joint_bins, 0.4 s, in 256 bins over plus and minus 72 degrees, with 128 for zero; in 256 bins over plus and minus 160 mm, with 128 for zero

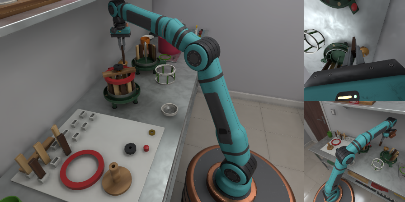R joints 58 25 59 0 96 49, 506 -710 1034, 1 0 -100, 96 -29 0, 10. Base. Camera 600 414 1499, -18 -76 -62, -97 25 -2

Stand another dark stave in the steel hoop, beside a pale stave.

138 131 123 128 129 114 0 128 128 128
